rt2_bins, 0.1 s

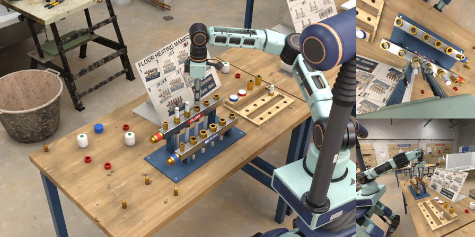R 526 223 194, 0 0 -100, -86 51 0, 24. Base. Camera -743 958 1253, 70 -36 -62, -46 -89 0

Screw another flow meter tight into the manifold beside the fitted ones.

0 128 128 125 129 127 127 254 128 128 128
